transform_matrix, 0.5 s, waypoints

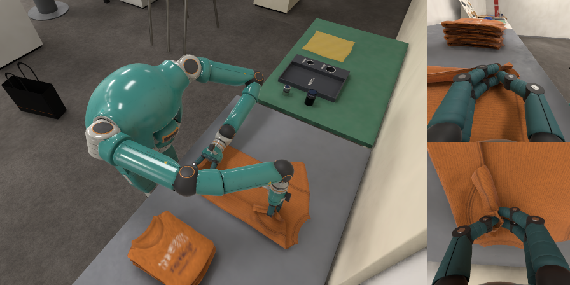R 653 -27 31, 9 -8 -99, 0 100 -8, 0, tips 0 -7 142, 12 6 144, -12 7 144. L 334 -64 37, 1 -97 -23, -100 -1 1, 0, tips 0 5 142, 12 -7 145, -12 -5 144. Base. Camera 710 -526 1000, -34 53 -78, 84 54 0
right matrix: -0.996 -0.003 0.090 0.653 -0.010 0.997 -0.076 -0.027 -0.089 -0.076 -0.993 0.031; gripper: 0.000; thumb: 0.000 -0.007 0.142; index: 0.012 0.006 0.144; middle: -0.012 0.007 0.144
left matrix: 0.012 -1.000 0.008 0.334 -0.226 -0.010 -0.974 -0.064 0.974 0.010 -0.226 0.037; gripper: 0.000; thumb: 0.000 0.005 0.142; index: 0.012 -0.007 0.145; middle: -0.012 -0.005 0.144
base: 0.000 0.000 0.000

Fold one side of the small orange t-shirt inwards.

right matrix: -0.996 -0.003 0.088 0.653 -0.008 0.998 -0.056 -0.024 -0.088 -0.057 -0.995 0.029; thumb: 0.000 -0.011 0.144; index: 0.012 0.011 0.145; middle: -0.012 0.012 0.145
left matrix: 0.015 -1.000 0.004 0.334 -0.240 -0.008 -0.971 -0.064 0.971 0.013 -0.240 0.037; thumb: 0.000 0.010 0.143; index: 0.012 -0.010 0.145; middle: -0.012 -0.010 0.145
base: -0.001 0.000 0.000
